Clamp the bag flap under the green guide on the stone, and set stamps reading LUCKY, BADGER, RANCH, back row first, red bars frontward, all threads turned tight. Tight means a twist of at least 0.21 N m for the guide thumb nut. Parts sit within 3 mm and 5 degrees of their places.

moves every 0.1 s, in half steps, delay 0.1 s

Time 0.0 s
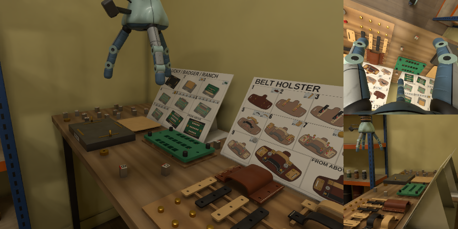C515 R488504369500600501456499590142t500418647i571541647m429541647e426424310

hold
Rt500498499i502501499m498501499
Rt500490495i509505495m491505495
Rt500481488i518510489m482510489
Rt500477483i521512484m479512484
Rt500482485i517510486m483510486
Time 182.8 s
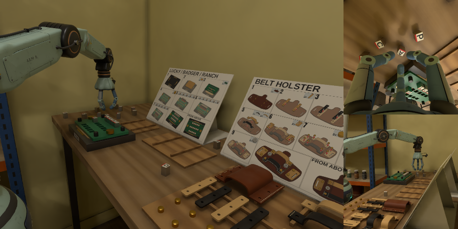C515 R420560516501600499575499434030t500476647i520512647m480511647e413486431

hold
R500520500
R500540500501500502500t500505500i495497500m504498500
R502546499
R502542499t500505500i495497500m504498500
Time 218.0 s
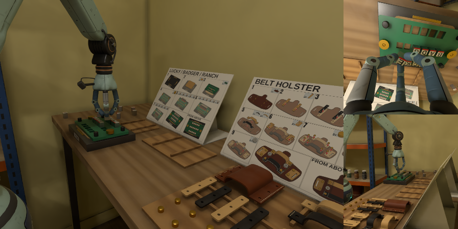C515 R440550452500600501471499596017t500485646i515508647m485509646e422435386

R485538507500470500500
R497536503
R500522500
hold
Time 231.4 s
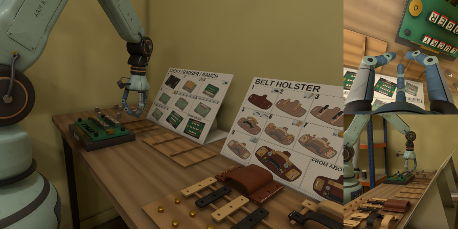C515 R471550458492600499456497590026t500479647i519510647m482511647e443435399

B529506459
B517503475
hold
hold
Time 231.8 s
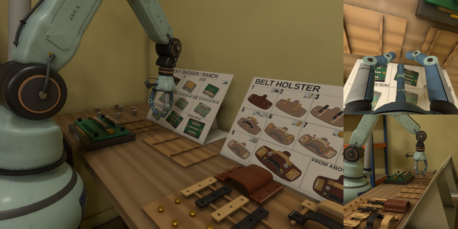C515 R494551461491600500468497595026t500479647i519510647m482511647e458435405

hold
hold
hold
hold
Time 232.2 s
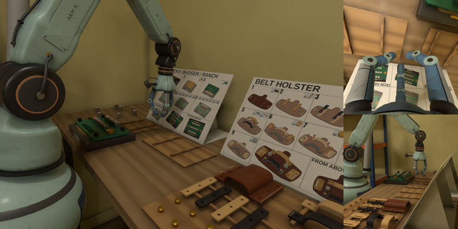C515 R493550460492600500468497595026t500479647i519510647m482511647e458435405

R499500498
hold
hold
R487500516503492500500t500498500i502501500m498501500
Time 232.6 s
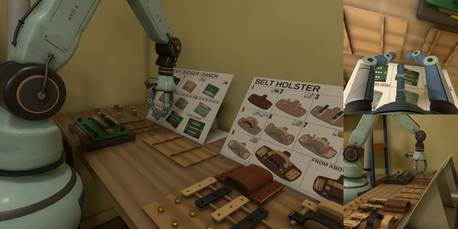C515 R493550460492600500468497595026t500479647i519510647m482511647e458435405

R472500536506484498500
R454500561510474497500
R437500583513462497500
R427500597513456494500
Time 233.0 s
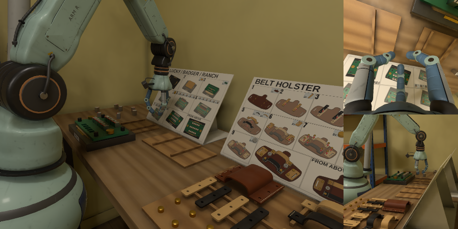C515 R487550468493600504457494590030t500477647i520511647m480511647e456435407

R422500603515454493500
R420500605516452492500
R420500607518450490500
R420500607517452489500
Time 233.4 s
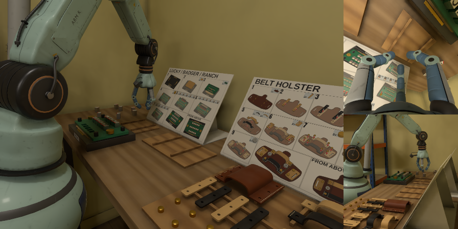C515 R473550487495599511432489572031t500477647i521511647m480512647e451438416

R420500607517452489500
R420500605515452487500
R422500606514452486500
R420502607514454486500
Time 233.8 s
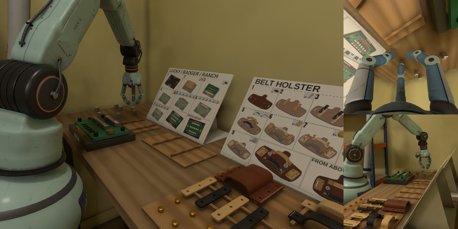C515 R455550511498598521409490541031t500477647i521511647m480512647e444444427

R420502607514454483500
R420500607513454481500
R422500606513454481500
R423504605515454480500
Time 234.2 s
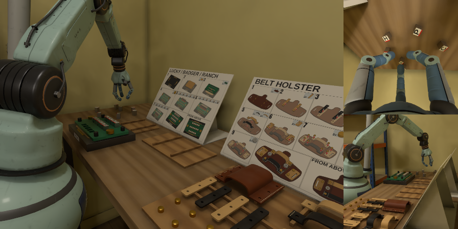C515 R435550537502595531400501501031t500477647i521511647m480512647e435454440

R428510604513458481500
R443528594510466484500
R461546579509476485500
R482550554506486492500
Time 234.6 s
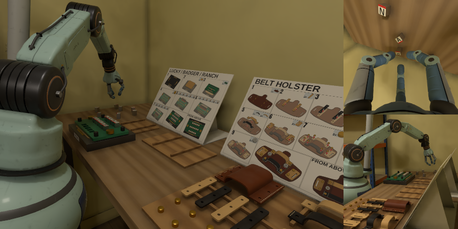C515 R419553560504592539406516471031t500477647i521511647m480512647e425471453

R499544530
R506526513
hold
hold
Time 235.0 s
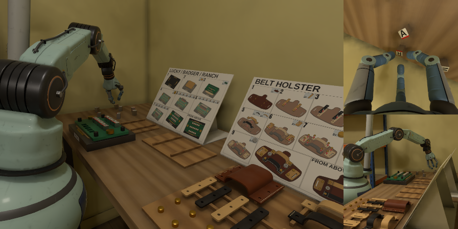C515 R417561568504591541408520466031t500477647i521511647m480512647e422483458

hold
hold
R502518509500502500500
R502536519t500506500i495498500m504497500
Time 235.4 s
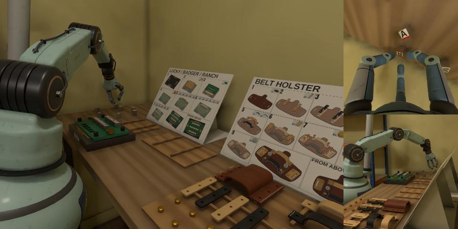C515 R417561568504591541408520466031t500477647i521511647m480512647e422483458

R502544522502502499500
R504538517502502499500t500506500i495498500m505497500
R502522509t500506500i495497500m505498500
Rt500502499i498499499m502499499
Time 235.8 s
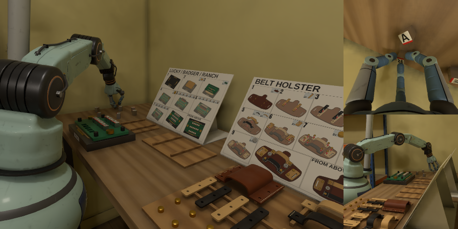C515 R418569572505591542408520468022t500482647i517510647m482510647e421494462

Rt500505497i494496497m507496496
Rt500508496i491494495m511494494
Rt500510495i489493494m513493493
Rm512494494
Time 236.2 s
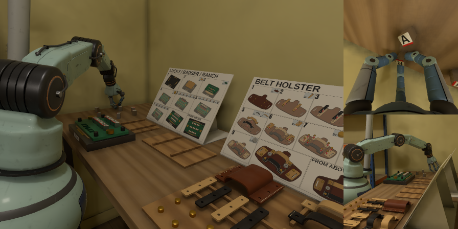C515 R418570572505591542408520468021t500482647i516509646m483509647e421495462

R500498500
R499482493m511493495
R499460483
R500430466498506501500
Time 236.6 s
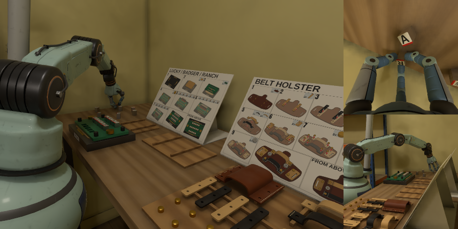C515 R418570572505591542408520468019t500483646i515509646m485510646e422493461

R508414450497514503500
R533418434492534506500m509491495
R559438423486556509500
R582466420485576507500
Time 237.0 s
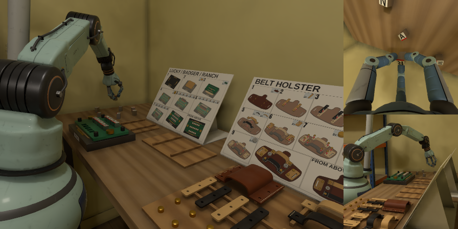C515 R421553561508592539404517480019t500483646i515509646m485510646e424472454

R593488421485588504500
R597496423488592502500
R598496424492592496500
R597496423495590491500
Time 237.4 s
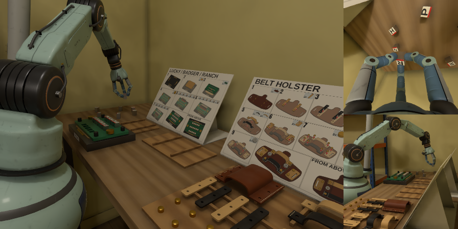C515 R440549543523595520409513538019t500483647i515509646m485509646e430463448

R592498426500586487500
R580498437501576486500
R566500448501562486500
R548500463501544489500
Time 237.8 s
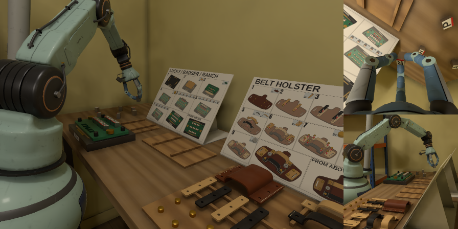C515 R460548527536593501450519585019t500483647i515509646m484509646e436460445

R531500477501528492500i491494496m509491495
R514500489501512494500
R503500497500504497500
hold
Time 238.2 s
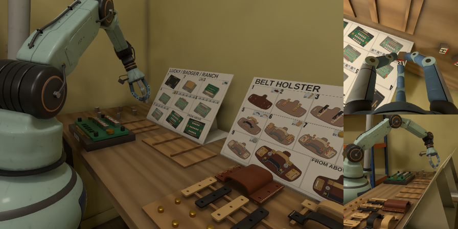C515 R468548521541591493472520594019t500483647i515509646m484509646e438460445

hold
B500500501
B499498510
B497496525
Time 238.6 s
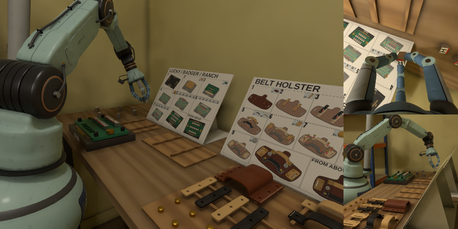C515 R468548521541591492473520594019t500483647i514509646m484509646e438460445

R500498497 B495493542
Ri492493496m509490495 B494490555
B494488563
B494489563
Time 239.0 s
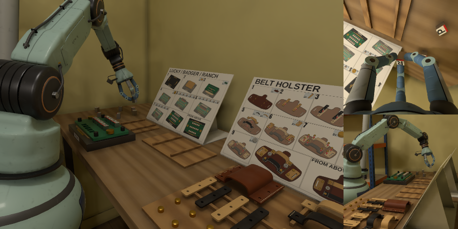C515 R450548521542591497462520590019t500483647i514509646m484509646e429460442

B494490559
B495492548
B497494535
B499497517
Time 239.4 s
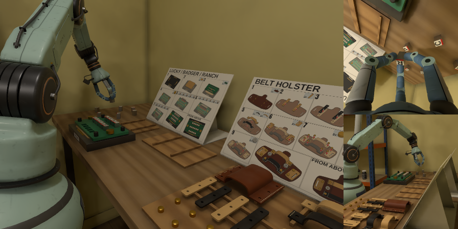C515 R423548517542591505447520582019t500482647i514508646m484508647e417460436

hold
hold
hold
hold
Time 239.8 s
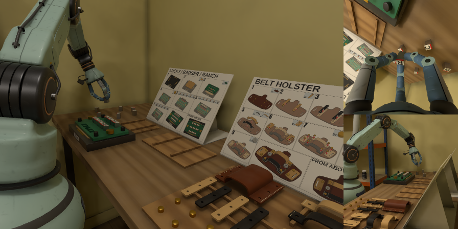C515 R419548516542591506444520580019t500482647i514508646m484508647e415460434

R485506497
R471518496
R471532496i493494496
R482542497
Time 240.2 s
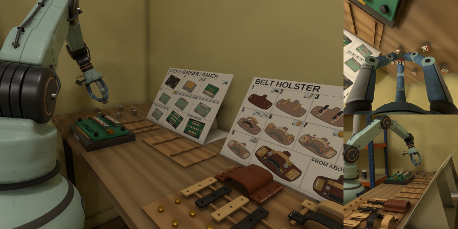C515 R417549516542591506444520581019t500482647i514508646m484508647e413461435

R496544498
R504542499
R510538500
R513536500
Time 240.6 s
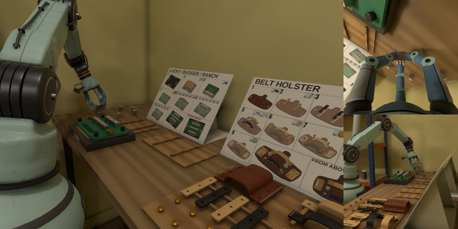C515 R414559515542591506444520581019t500482647i515508646m484508647e412465437

R514536501
R515536503
R515532503
R513526500
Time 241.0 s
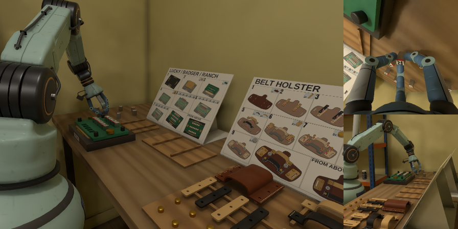C515 R417566515542591506444520581019t500482647i515508646m484508647e413468439

R507516499i494493496m508491494
hold
hold
Rt500508497i496495498m506493497
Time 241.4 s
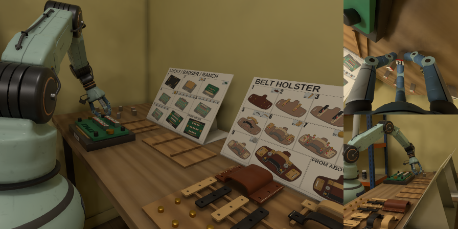C515 R419570516542591506444520581019t500482647i515508646m484508646e414470440

Rt500503499i498498499m502498499
Rt500499500i501501500m499501500
Rt500497500i503502500m497502500
Rt500495500i505503500m496502500
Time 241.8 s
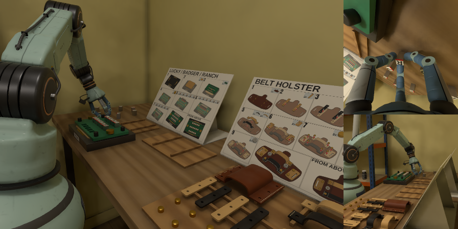C515 R419570515542591506444520581021t500481647i515508646m483508646e414470440

Rt500494499i507504500m495503500
Rt500496499i505503500m497503500
hold
hold
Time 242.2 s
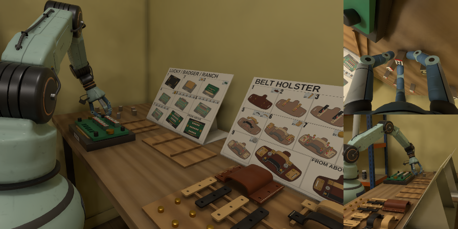C515 R419571515542591506444520581033t500475647i521512646m479511646e414470440

Rt500501500
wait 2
R501500502495490507500
R504500502490478516500
R508498501483462527500
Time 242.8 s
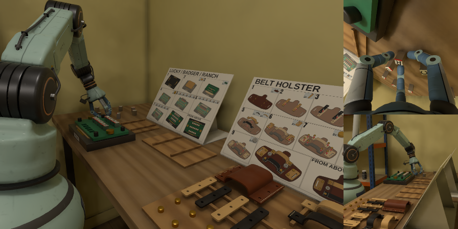C515 R419571516538592506439520577034t500475646i522513646m478513646e414470440

R510498500480448535500
R510498502482442538500
R508498504485444538500
R507500502490456529500
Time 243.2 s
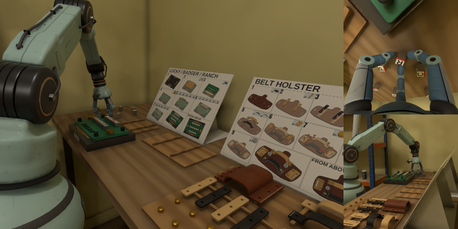C515 R420570516512599503411509545034t500475646i522513646m478513646e423467439

R506500501495470519500t500504500i496498500m504498500
hold
R500500500500496503500t500504500m504498500
Rt500504500i496498500m504497500
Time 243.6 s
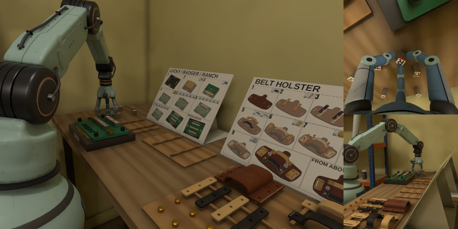C515 R421570516499600500404499528028t500479646i519511646m481511647e428467440

Rt500504500i496498500m504497500
Rt500504500m504497500
Rt500504500i499499500m501500500
Rt500501500m501500499
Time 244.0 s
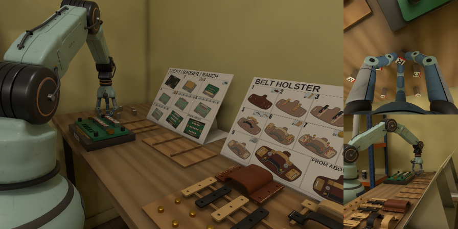C515 R421570516499600500404499528020t500483646i517510647m484509647e428467440

Rt500502499i495497498m506497498
Rt500505497i491495496m510494495
Rt500508496i488494494m513493494
Rm511494494
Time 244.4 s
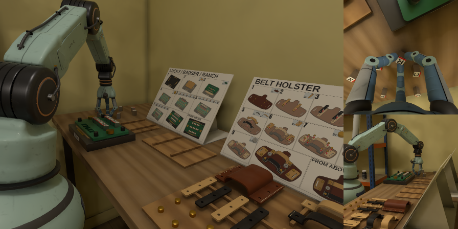C515 R421570516499600500404499528018t500484646i516508646m485508646e428467440

hold
hold
R500480500
R500458497
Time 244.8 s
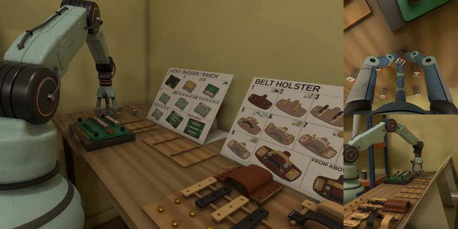C515 R421570516499600500404499528017t500484646i515508646m485507646e428467440

R498432488500504500500
R494414474500510500500
R489424442500522500500
R485448409500532500500
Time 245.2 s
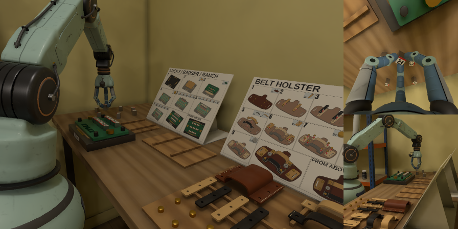C515 R420554512499600501406499533017t500484646i515508646m485507646e428459434

R481472389500538500500
R480492384497542500500
R480500384497542500500
R481502389498540501500
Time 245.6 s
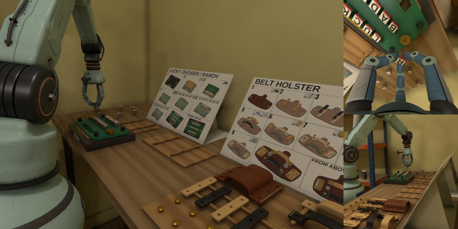C515 R416550487499600501420499560017t500484646i515508646m485507646e428442417

R482506403498536501500
R486510426497528500500i489496495m511496495
R490520446497518500500
R495530465500512500500
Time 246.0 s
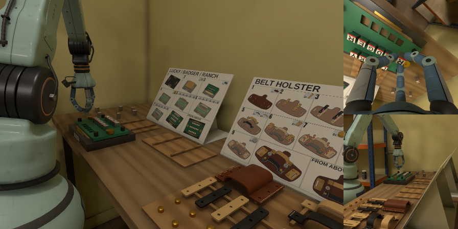C515 R412551469500600501435499576017t500484646i515508646m485507646e429433404

R498536481
R498534494
R500520500
R500506500
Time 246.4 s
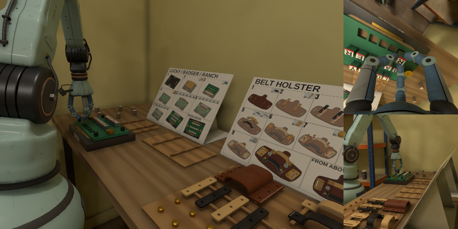C515 R412559464500600501440499580017t500485646i515509646m485508646e428434405

hold
R500500500
hold
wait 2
R500502500500498500500
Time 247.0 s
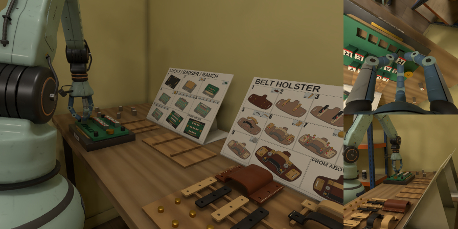C515 R412559465500600501440499580017t500485646i515509646m485508646e428434406

R500506500500496500500
R500510500
R500512500
R500514500
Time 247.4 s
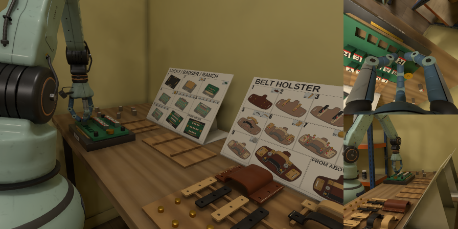C515 R412560465500600501438499579017t500485646i515509646m485508646e428435407

R500514500
R500510500
Ri488497495
hold
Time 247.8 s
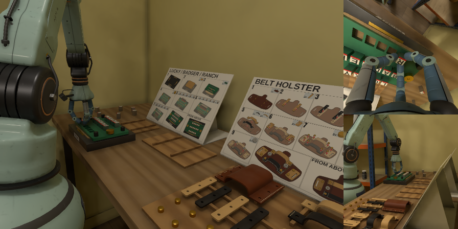C515 R412563464500600501438499579017t500485646i515509646m485508646e428436409

R500502500
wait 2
Rt500503499i494498498m506498498
Rt500499500i500499500m501500500
Rt500498500i502501500m498501500
Rt500497500m498501500
Rt500498500
Ri501501500
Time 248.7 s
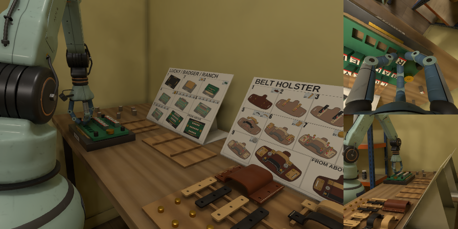C515 R412563464500600501438499579021t500483646i517509646m483508647e428436409

hold
hold
R500474500t500499500m499501500
R500450500t500498500
R500442500t500498501
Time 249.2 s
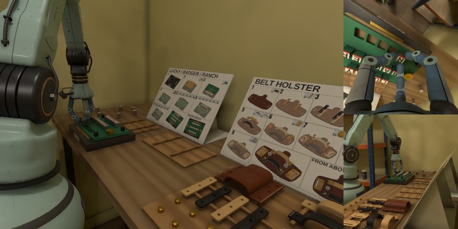C515 R412559465500600501438499579024t500481646i518510646m482509647e428435407

R500450500m500501500
R500470500m500501500
hold
hold
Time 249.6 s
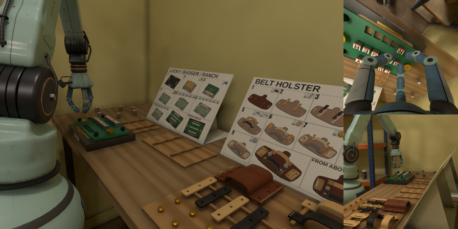C515 R412550464500600501438499579025t500479647i518510646m482510647e429431401

hold
B501501496
B502503483
B504506466
B506509451
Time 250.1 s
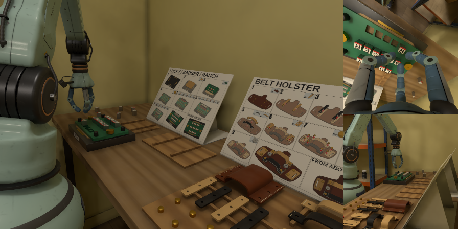C515 R414550465500600501440499580025t500479647i518510646m482510647e430431401

B508511441
B509511435
B508511437
B507510444
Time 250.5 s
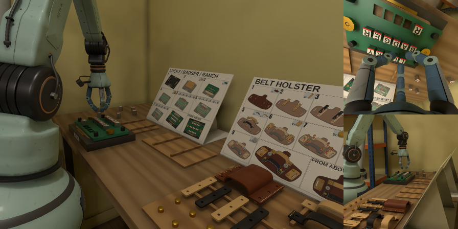C515 R430551472500600501454499589025t500479647i518510646m482510647e435431406

B505507457
B503504472
hold
hold
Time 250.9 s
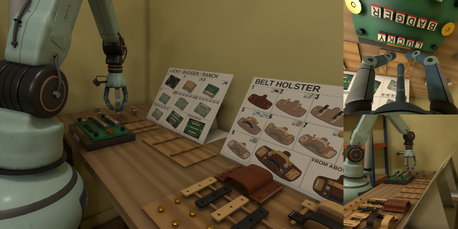C515 R445551475500600501467499594025t500479647i518510646m482510647e440431409

hold
hold
hold
R495500519502504499500t500497500i502502500m498501500
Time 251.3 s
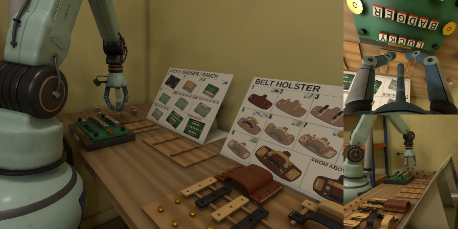C515 R445551475500600501467499594025t500479647i518510646m482510647e440431409

R490500545503508500500
R483500576506512501500
R477500602507516499500
R473500615510518500500
